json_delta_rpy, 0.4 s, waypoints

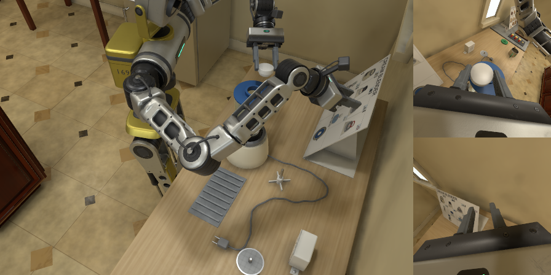R 626 -197 444, 80 32 -51, 36 -93 0, 34. L 397 -36 387, 18 -85 -49, -96 -25 8, 48. Base. Camera 400 -886 1047, -15 62 -77, 98 21 -1

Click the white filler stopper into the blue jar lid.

{"right": {"position": {"x": -1.0, "y": 0.4, "z": -0.2}, "rotation": {"roll": 0.0, "pitch": -0.1, "yaw": -0.2}}, "left": {"position": {"x": -23.0, "y": -35.6, "z": -20.0}, "grip": 0.32}}
